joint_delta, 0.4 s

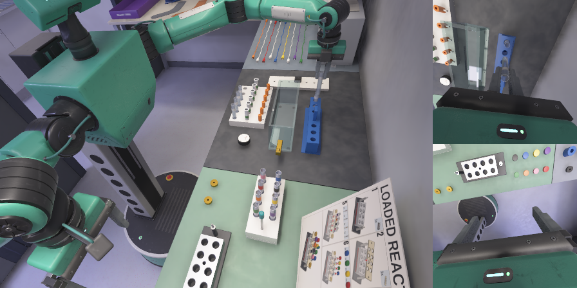R joints 10 95 18 119 -70 112 -147, 381 -480 321, 0 0 -100, 0 -100 0, 110. L joints 98 33 -94 63 -84 94 -60, 746 283 205, 0 0 -100, 100 -1 0, 15. Torso joints 629. Base. Camera 680 -546 748, -30 61 -74, 95 28 -15

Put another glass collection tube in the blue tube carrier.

R500499500500500501500500 L464504493510485462504496 B500500500
